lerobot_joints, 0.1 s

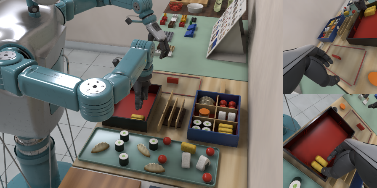R joints 99 28 -84 101 88 -86 -5, 473 -97 883, -10 -47 -88, 19 86 -48, 14, tips 15 26 124, 16 67 125, 6 44 74. L joints 97 68 -81 112 87 -57 5, 529 259 911, 0 0 -100, -77 64 0, 40, tips 15 -20 124, 21 -74 125, 4 -74 125. Torso joints 203. Base. Camera 550 -1079 1590, -6 83 -55, 100 6 -1
{"right_j1.pos": 99.1, "right_j2.pos": 27.7, "right_j3.pos": -84.3, "right_j4.pos": 101.2, "right_j5.pos": 87.9, "right_j6.pos": -86.3, "right_j7.pos": -4.7, "right_grip.pos": 15, "right_thumb_x.pos": 14.9, "right_thumb_y.pos": 26.4, "right_thumb_z.pos": 124.4, "right_index_x.pos": 15.5, "right_index_y.pos": 67.4, "right_index_z.pos": 125.1, "right_middle_x.pos": 6.2, "right_middle_y.pos": 43.6, "right_middle_z.pos": 74.0, "left_j1.pos": 96.9, "left_j2.pos": 68.1, "left_j3.pos": -81.3, "left_j4.pos": 112.0, "left_j5.pos": 86.6, "left_j6.pos": -56.8, "left_j7.pos": 4.5, "left_grip.pos": 41, "left_thumb_x.pos": 15.2, "left_thumb_y.pos": -19.5, "left_thumb_z.pos": 124.2, "left_index_x.pos": 21.0, "left_index_y.pos": -74.2, "left_index_z.pos": 125.5, "left_middle_x.pos": 4.3, "left_middle_y.pos": -74.3, "left_middle_z.pos": 125.1, "t1.pos": 202.5, "forward.pos": 0.0, "left.pos": 0.0, "turn_left.pos": 0.0}

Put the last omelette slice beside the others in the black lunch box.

{"right_j1.pos": 98.5, "right_j2.pos": 32.2, "right_j3.pos": -82.3, "right_j4.pos": 98.8, "right_j5.pos": 88.8, "right_j6.pos": -83.3, "right_j7.pos": -9.9, "right_grip.pos": 17, "right_thumb_x.pos": 14.9, "right_thumb_y.pos": 24.4, "right_thumb_z.pos": 123.9, "right_index_x.pos": 15.5, "right_index_y.pos": 69.2, "right_index_z.pos": 125.1, "right_middle_x.pos": 6.6, "right_middle_y.pos": 43.9, "right_middle_z.pos": 74.4, "left_j1.pos": 96.8, "left_j2.pos": 68.0, "left_j3.pos": -81.4, "left_j4.pos": 112.0, "left_j5.pos": 86.5, "left_j6.pos": -56.7, "left_j7.pos": 4.5, "left_grip.pos": 41, "left_thumb_x.pos": 15.3, "left_thumb_y.pos": -18.5, "left_thumb_z.pos": 124.3, "left_index_x.pos": 21.0, "left_index_y.pos": -74.1, "left_index_z.pos": 125.5, "left_middle_x.pos": 4.2, "left_middle_y.pos": -73.7, "left_middle_z.pos": 125.0, "t1.pos": 202.9, "forward.pos": 0.0, "left.pos": -0.1, "turn_left.pos": 0.0}
